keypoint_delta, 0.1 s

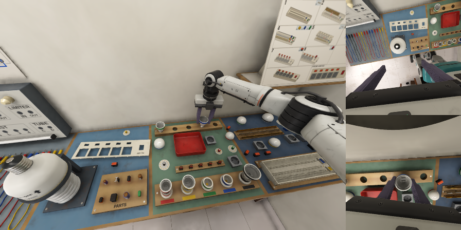R 174 487 469, 0 100 0, 100 0 -6, 52. L -368 100 79, 0 100 0, 99 0 10, 128. Base. Head -6 43. Camera 549, 0 68 73, 100 0 0

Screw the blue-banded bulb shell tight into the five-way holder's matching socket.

R500471497510501499490501500 L500500500 B500500500
